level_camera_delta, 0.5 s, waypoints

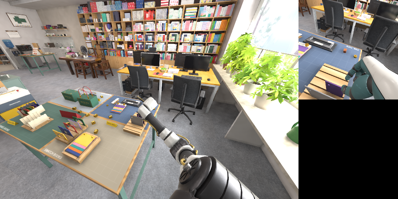R -46 537 651, -40 91 15, 35 0 94, 4, tips 15 33 125, 15 61 125, 6 44 74, -9 40 66, -21 39 59. Base. Head -46 32. Camera 712, 0 54 84, 100 0 0

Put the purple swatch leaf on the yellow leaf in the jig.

R500555500501499500499t500500500i500500500m500499499r500500500l500500500 B500500500 E501500
